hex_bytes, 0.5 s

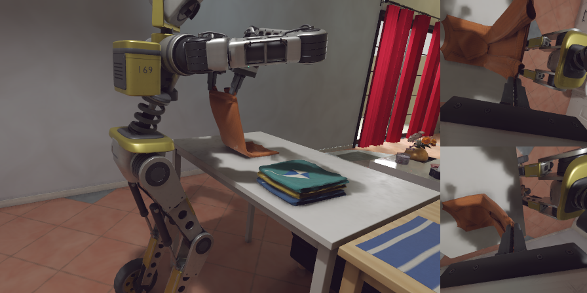R 57 89 1089, -28 95 12, -80 -16 -57, 4. L -32 91 1232, -1 95 -30, -85 -17 -49, 4. Base. Camera 1130, 2 28 96, 100 -6 0

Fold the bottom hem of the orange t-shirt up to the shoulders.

84C6008A580A8057FBF297CB60389F8147F5805F13800800800
